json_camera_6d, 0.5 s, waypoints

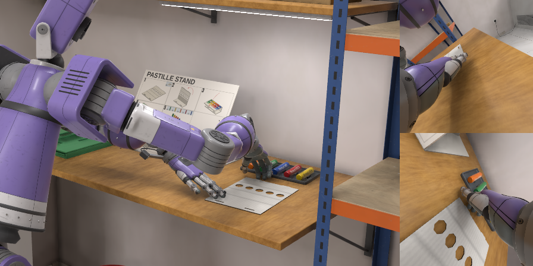R 185 158 2079, 24 97 7, 32 -15 94, 0, tips 64 96 79, 23 80 105, 4 84 111, -13 78 106. L -25 205 2002, 12 98 18, -83 0 56, 31, tips 56 -104 74, 27 -144 96, 4 -155 100, -18 -145 98. Base. Camera 1561, 2 -96 -27
{"right": {"position": [0.185, 0.158, 2.079], "rotation": [-0.918, 0.204, 0.341, 0.316, -0.146, 0.937], "gripper": 0.000, "thumb": [0.064, 0.096, 0.079], "index": [0.023, 0.080, 0.105], "middle": [0.004, 0.084, 0.111], "ring": [-0.013, 0.078, 0.106]}, "left": {"position": [-0.025, 0.205, 2.002], "rotation": [-0.549, 0.212, -0.808, -0.827, 0.000, 0.562], "gripper": 0.031, "thumb": [0.056, -0.104, 0.074], "index": [0.027, -0.144, 0.096], "middle": [0.004, -0.155, 0.100], "ring": [-0.018, -0.145, 0.098]}, "base": [0.000, 0.000, 0.000]}

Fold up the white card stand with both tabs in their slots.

{"right": {"position": [0.182, 0.147, 2.069], "rotation": [-0.934, 0.203, 0.294, 0.303, 0.017, 0.953], "gripper": 0.000, "thumb": [0.064, 0.096, 0.079], "index": [0.023, 0.079, 0.105], "middle": [0.005, 0.084, 0.111], "ring": [-0.013, 0.079, 0.106]}, "left": {"position": [-0.030, 0.216, 2.008], "rotation": [-0.546, 0.198, -0.814, -0.836, -0.066, 0.545], "gripper": 0.016, "thumb": [0.056, -0.104, 0.074], "index": [0.026, -0.143, 0.098], "middle": [0.004, -0.137, 0.117], "ring": [-0.017, -0.139, 0.104]}, "base": [0.000, 0.000, 0.000]}
